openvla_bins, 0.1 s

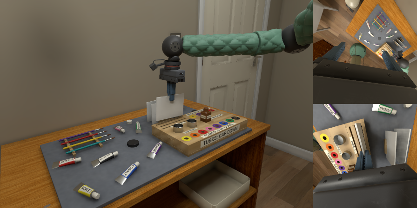R 62 -28 854, -2 96 27, -59 -23 77, 3. L -312 -366 442, 3 95 31, 45 -29 84, 110. Camera 403, -3 -95 -31

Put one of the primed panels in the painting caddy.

128 129 128 128 128 128 0 128 128 128 128 128 128 255
